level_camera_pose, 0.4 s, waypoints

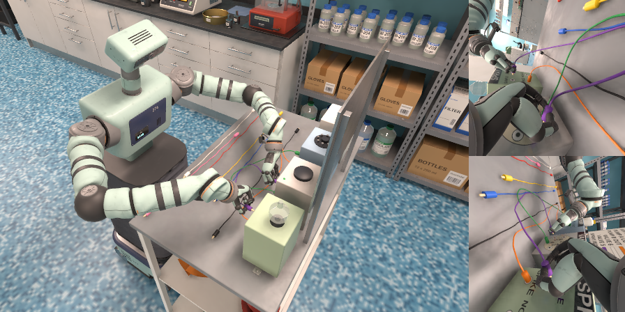R 55 758 569, 39 89 -24, 54 0 84, 1, tips 15 30 90, 16 50 91, 5 37 53. L 157 810 729, 39 89 -24, 54 0 84, 2, tips 15 -28 90, 15 -48 92, 5 -38 53. Base. Camera 864, 1 68 73, 100 -1 0
R514689392539589476554500584001t500500500i500500500m500500500 L539703432539589476554500584002t500500500i500500500m500500500 B500500500

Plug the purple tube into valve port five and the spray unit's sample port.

R515690392539589476554499584000t500505498i501493497 L540703432539589476554500584000t500493497i502508495
